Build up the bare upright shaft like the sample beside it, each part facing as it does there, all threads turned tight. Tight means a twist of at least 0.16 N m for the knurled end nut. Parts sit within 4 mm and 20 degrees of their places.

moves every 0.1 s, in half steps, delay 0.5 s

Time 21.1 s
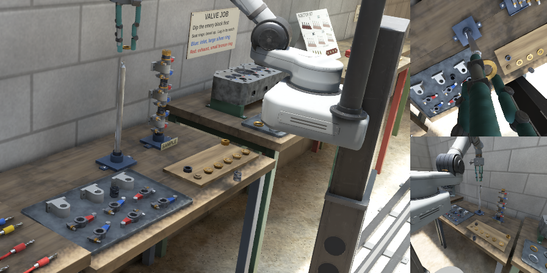C522 R449599671504600507534492594040e504524652

R498498500
hold
hold
R500502500
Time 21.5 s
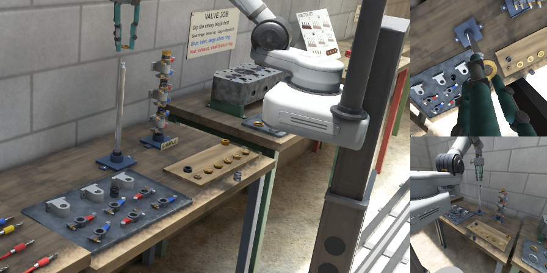C522 R448599672503600508533492594040e504525652

hold
hold
hold
R500516500502500500500
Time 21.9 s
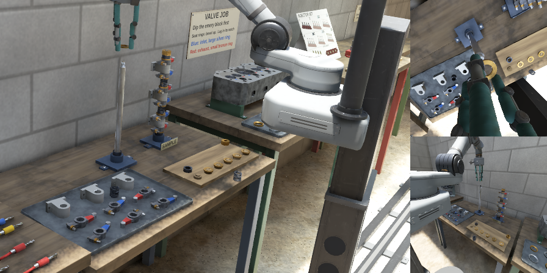C522 R448598671503600508533492594040e503525651

R500534502
R500544502502500500500
R500546502502500502500
R500540500
R500532500
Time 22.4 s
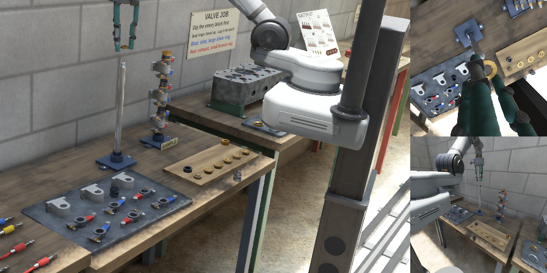C522 R448599671503600508533492594040e503525652

R500518500
R500506500
hold
hold
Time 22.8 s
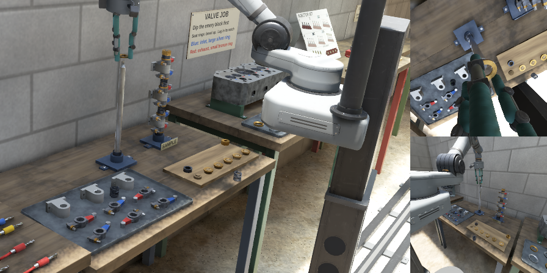C522 R448609672502600510533490594040e503526652

hold
hold
hold
R502498500
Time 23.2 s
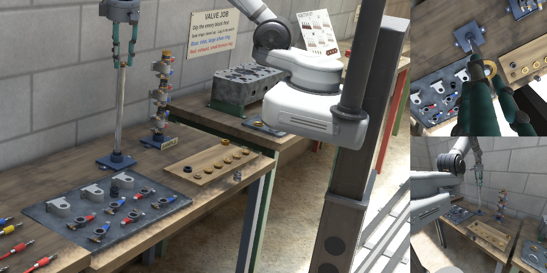C522 R448612672502600510533490594040e503527652

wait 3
R500510500
R500520500
R500522500
R500522500
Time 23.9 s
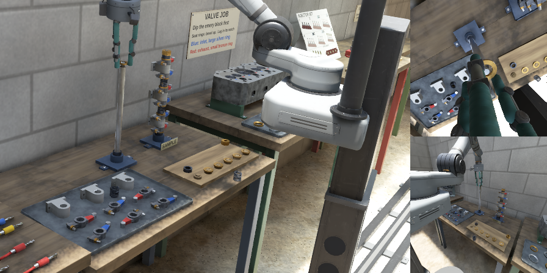C522 R448612672502600510533490594040e503526652

R500526502
R500536502
R498552500509500495500
R498562500517500492500
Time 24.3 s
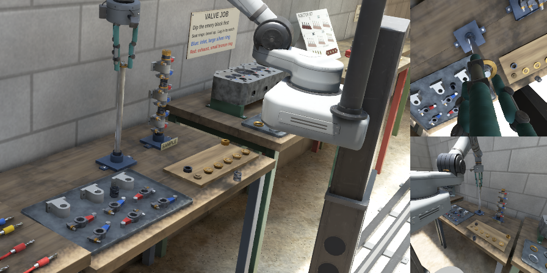C522 R448615672502600510533490594040e503527653

R498566498523500492500
R498572496525500493500
R498580496525500493500
R498584496523500492500
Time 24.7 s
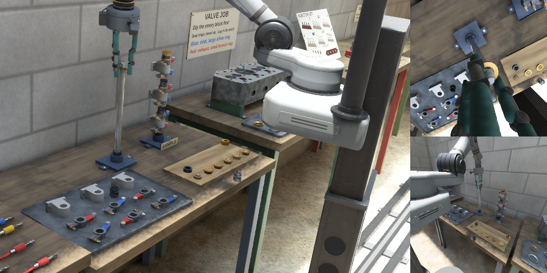C522 R448621672502599510533489594040e502529653

R498588496515500495500e470570481
R498594496
R498598498
R498598498
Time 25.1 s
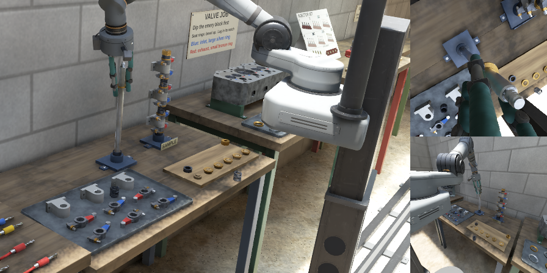C522 R448636672509596528532471590040e495536647

R498596498
R498596500
R498592500
R498584500
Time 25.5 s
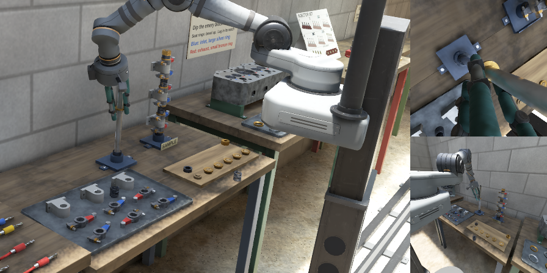C522 R448659671512592536531462587039e486555642

R498562500
R498536500
R498514500
hold
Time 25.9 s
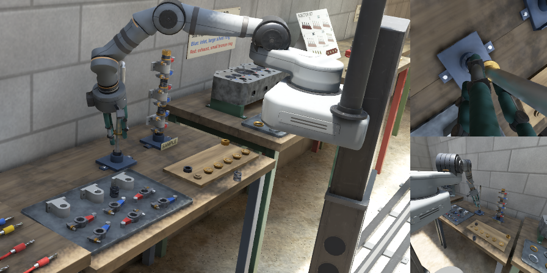C522 R448677671512592536531462587039e484568642

R500500500
hold
R500500500500500500514
hold
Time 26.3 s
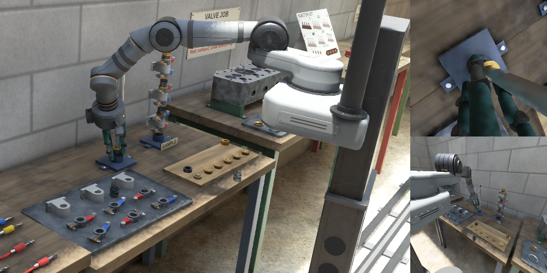C522 R448689671512593536531462587039e483581641

hold
hold
hold
hold
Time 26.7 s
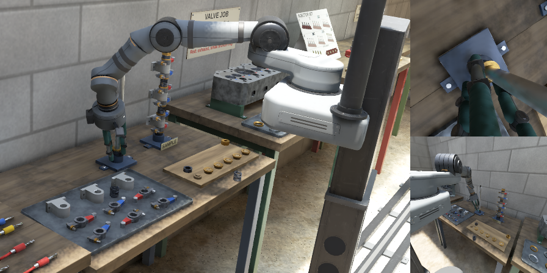C522 R448689671511593536531462587040e483580642

R495478487
R489458471
R482456444
R476468421498498500500
R480482405494498499500
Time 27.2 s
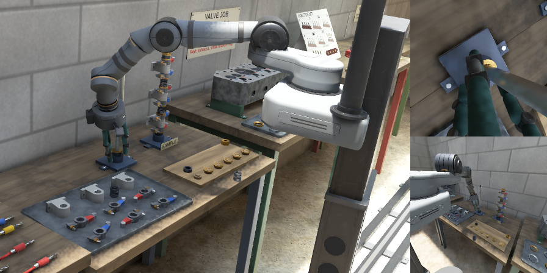C522 R448689671511593536531462587053e483580642

R488494402492498501500
R496500399490496501500
R501504396486494501500
R499504391486494503500
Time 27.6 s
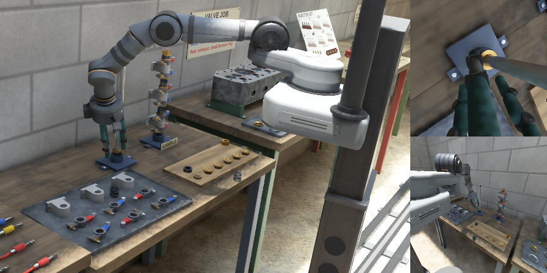C522 R446682665511593536531463587053e482575637

R499504393486494503500e509496457
R499504391486494503500
R499504393484494502500
R499504391483494504500
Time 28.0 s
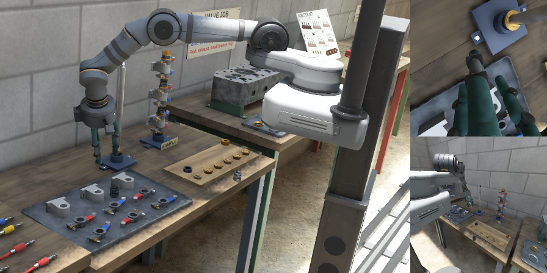C522 R443680641509595530529469591053e480571623

R499504391485494505500
R499504393486494503500
R499504393486494503500
R499504395485494505500
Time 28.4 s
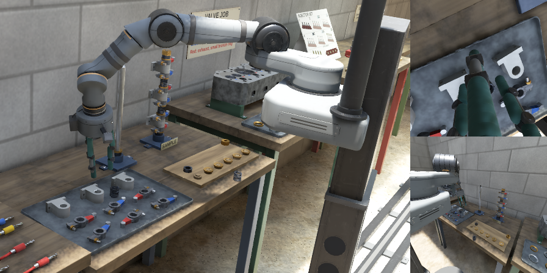C522 R443681620507597522526477594053e482571615

R498504399487494505500
R500514424490496503500
R499522450492496503500
R498518478494498501500
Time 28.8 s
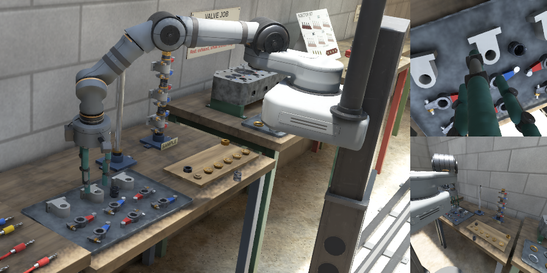C522 R443682596503599511521488597053e483571604

hold
hold
hold
R504520502
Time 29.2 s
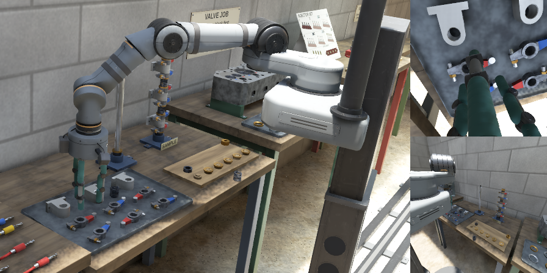C522 R443684575501600503518497598053e484574594

R507542507
R507548507
R504542502
R500524500
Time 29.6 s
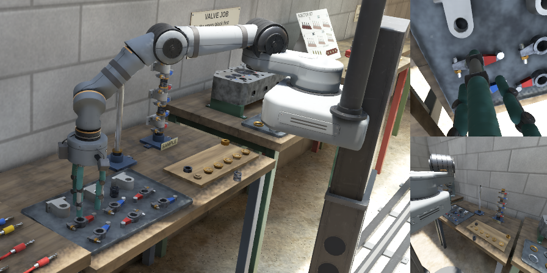C522 R443686573500600500517500599053e484576593

hold
hold
hold
R500500500500500500481
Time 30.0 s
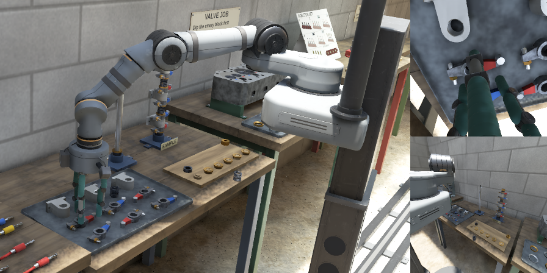C522 R444694573500600500517500599053e484583593

hold
hold
hold
hold
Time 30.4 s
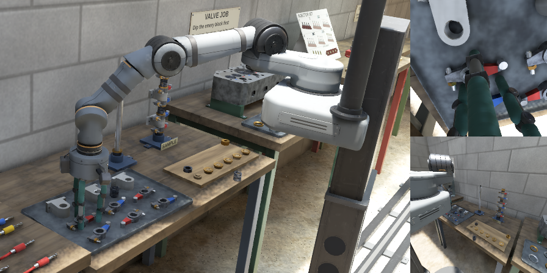C522 R444696573500600500517500599053e484584593

hold
R500496500
R500474500e507482509
R500448502e505458511
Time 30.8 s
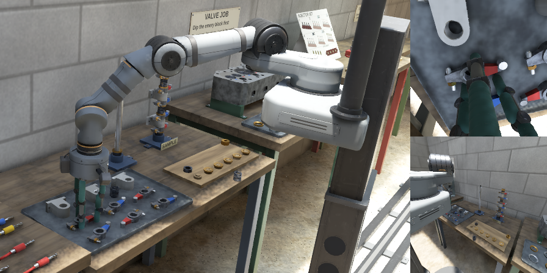C522 R444696573500600500517500599040e484584593

R502432518
R505426533
R507426553500498500500
R507430567
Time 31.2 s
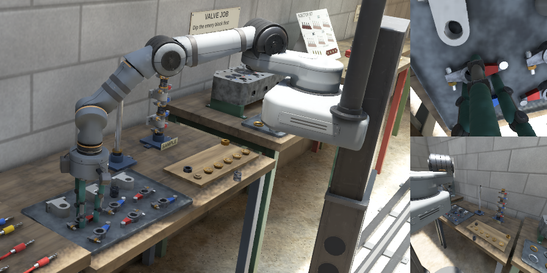C522 R444696573500600500517500599038e484584593

R508430575500496498500
R508428575
R510428577500496498500
R510428577
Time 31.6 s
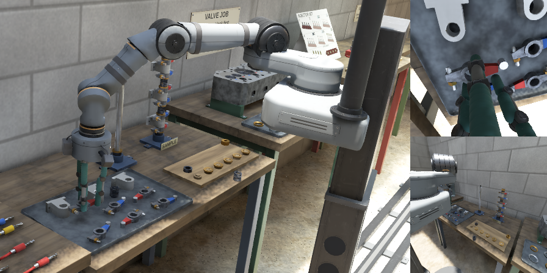C522 R444682577499600500517500599038e486572597

R508428577500498498500
R508428577502496498500
R508428577
R508426577500498498500
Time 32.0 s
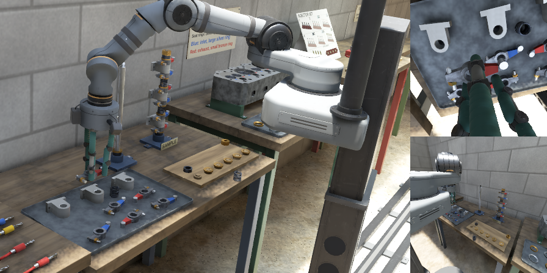C522 R446667592499600500514500599038e489556610

R508426579500496498500
R510428579
R508428577502498500500
R508428575502496500500
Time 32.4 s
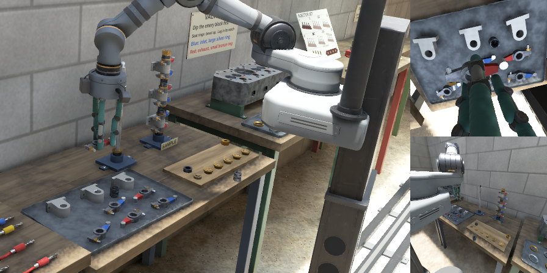C522 R448651609499600500512500599038e494542622

R508428575
R508428577500498498500
R508430577500498498500
R508430577500496500500
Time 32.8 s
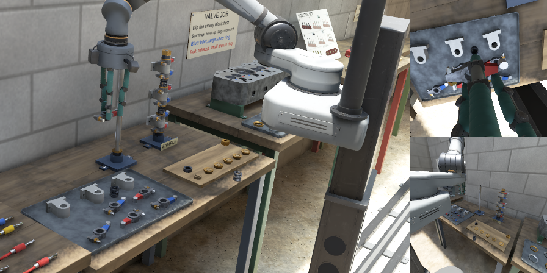C522 R450635626500600500509500600038e501532634

R508428577502496500500
R508430579
R502440583502498500500
R495454586500496500500
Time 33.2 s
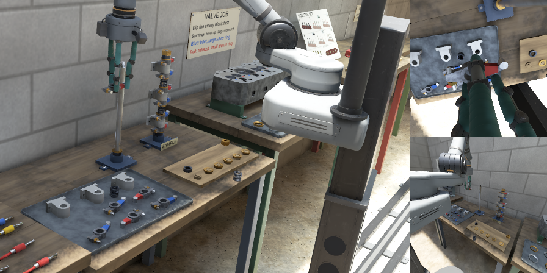C522 R452617645500600500507500600038e508523645

R492472576
R490484555
R493494529
R497498508
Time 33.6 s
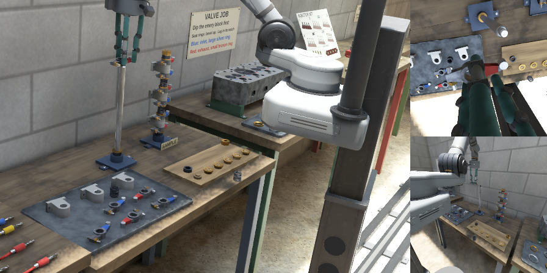C522 R453603660500600500505500600038e511520651

hold
hold
R502516500500490500500
R502536500500484500500
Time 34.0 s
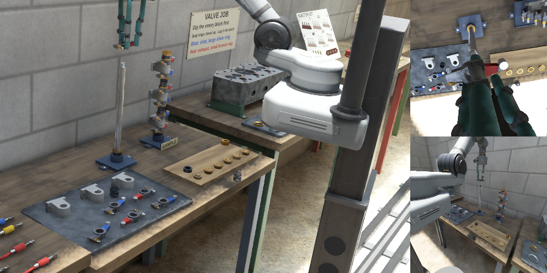C522 R452596676500600499503501600038e508524658

R502546500500484500500
R502546500500486500500
R502544500500490500500e503514510
R500538500
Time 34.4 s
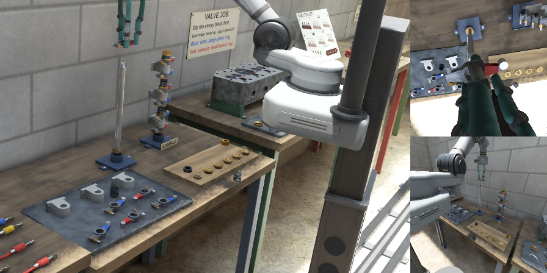C522 R452596677500600500503500600038e508524658

R500528502
R500522500
R500524498
R500532500500500502500
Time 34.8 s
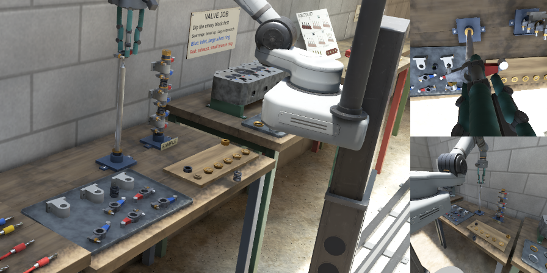C522 R452605677500600500491500600038e508526660

R500538502495500508500
R502542502488500515500
R504546502486500521500
R504548504483500524500
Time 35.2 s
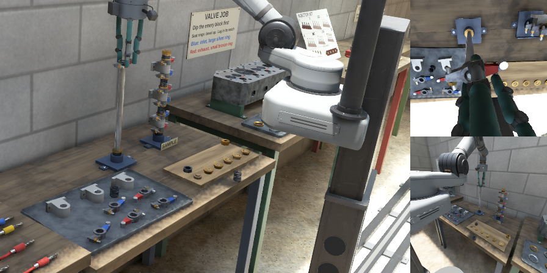C522 R452612677500600500489501599038e508528661

R504550504481500524500
R504550504482500522500
R504552504484500520500
R504552504486500523500
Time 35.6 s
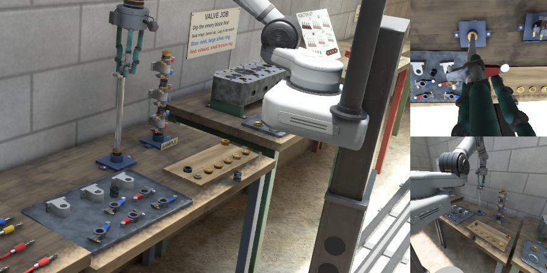C522 R452621677495600496489503599038e510529664

R502550504486502521500
R502550504488502517500
R502564504
R500580502498500504500
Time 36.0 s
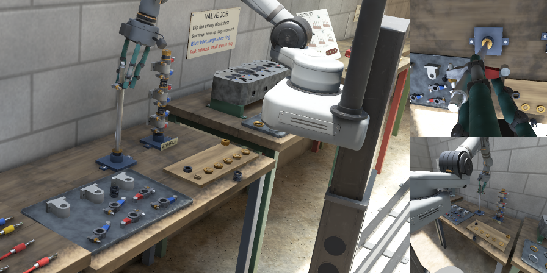C522 R453634677476595481487516598038e519533674

R498592502
R500594502
R500592502
R500592502
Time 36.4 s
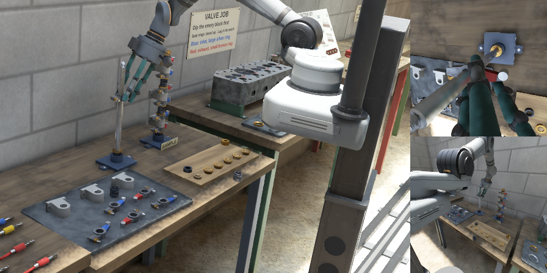C522 R453644677463589473485523596038e522540679

R500588502
R500578502
R500556502
R500534502
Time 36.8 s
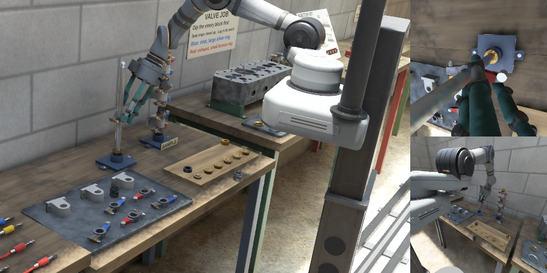C522 R453663677462588472485524596038e519555682

R500514502
hold
hold
R500498502502500500514
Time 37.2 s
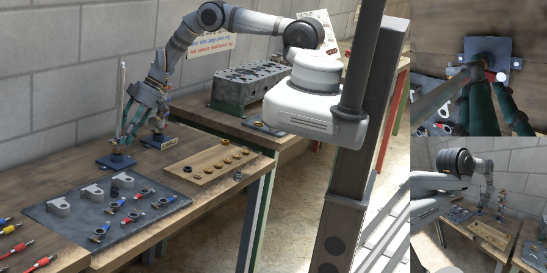C522 R453682677462588472485524596038e516572683

hold
R500498502500500500500
hold
hold
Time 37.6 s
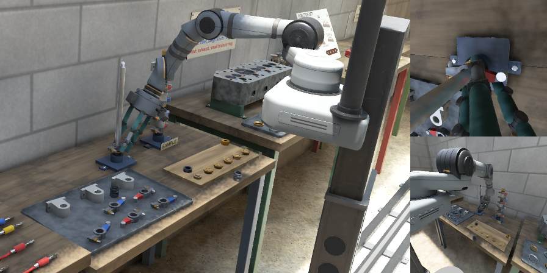C522 R453687677462588472485524596038e516576683

hold
hold
hold
R511480509
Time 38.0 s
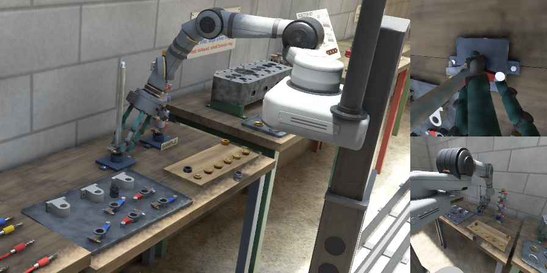C522 R453686678462588473485523596052e516576683

R526460519
R549456533
R564462539500498500504
R554460518504494498500
R535454488508488497500
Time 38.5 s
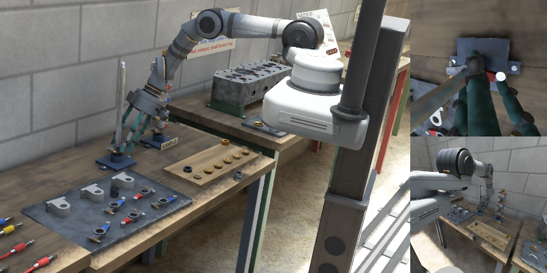C522 R454685678462588473485523596052e517574683

R520444458513480495500
R516438439517476494500
R513438429517472492500
R512444425519470492500
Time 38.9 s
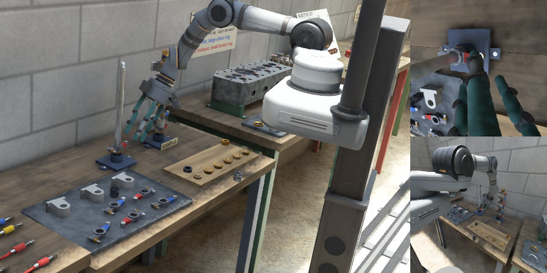C522 R464677685462588473484522596054e524567687

R506458424519468492500
R504472424517468490500
R502490426517468490500
R497504427517468490500
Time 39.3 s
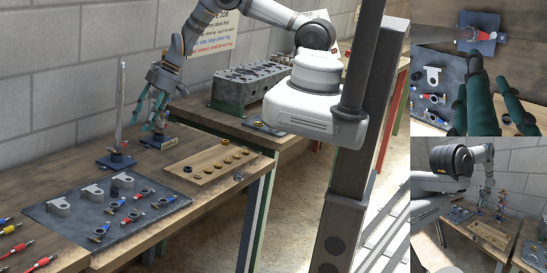C522 R469663674469593478468511594056e526548677

R493520429515468490500
R491536431513468487500e444522438
R489554434513470487500e436536435
R486568436513470489500e433550433
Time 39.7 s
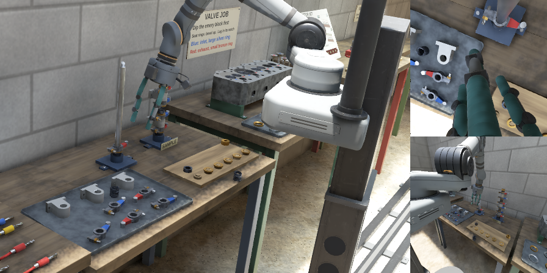C522 R471656660478596484450502586056e522538667

R482580440511470489500e438566437
R481582450511474491500e446574442
R489572467509480493500e458566455
R494554479504484496500e473550473
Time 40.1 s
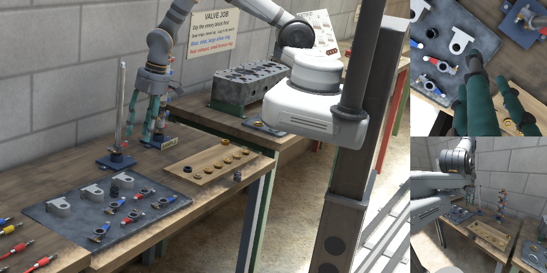C522 R470662645489599491430498572056e511538653

R497528492502492498500
hold
hold
hold
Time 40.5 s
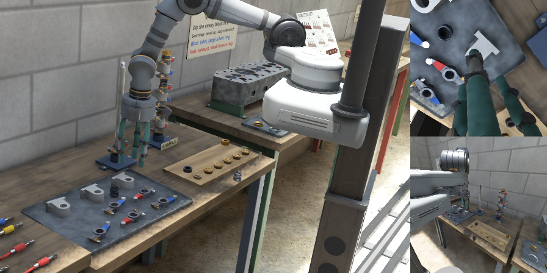C522 R466679633499600499417500555056e497551639

R504520498
R508542497
R506548499
R500542500
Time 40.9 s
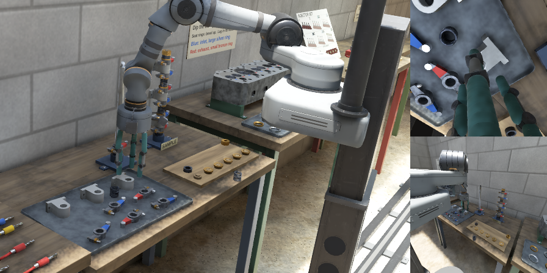C522 R466684631500600500414500551056e493558636

R500524500
R500508500
hold
hold
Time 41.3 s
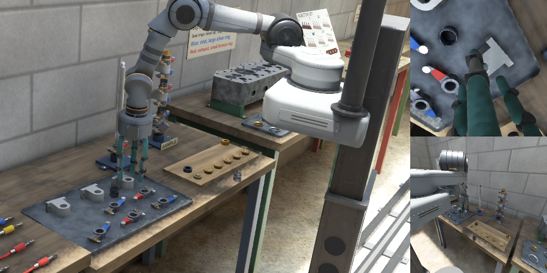C522 R467690631500600500414500551056e493562635

R500498500500500500484
hold
R500500500
hold
